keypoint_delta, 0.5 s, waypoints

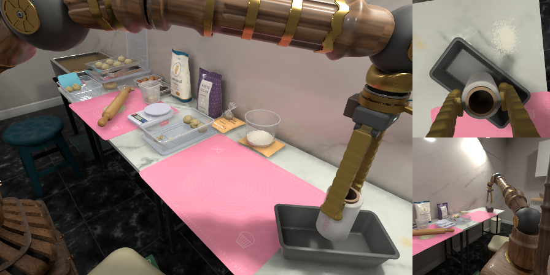R 287 395 374, 0 100 0, -77 0 -64, 67. Camera 563, -1 54 84, 100 1 0

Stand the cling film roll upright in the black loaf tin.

R499556502497499497505499504
